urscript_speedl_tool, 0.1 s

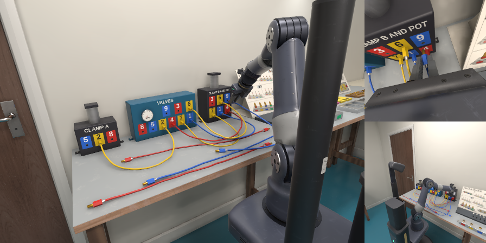R 256 280 1094, -30 76 57, 89 -1 46, 15. Base. Camera 398, -2 33 94, 100 7 0

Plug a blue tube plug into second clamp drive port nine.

speedl(in_tool([0.033, 0.016, 0.028, 0.00, 0.00, 0.00]), a=5)
rq_move(255)
set_base([0.000, 0.000, 0.00])
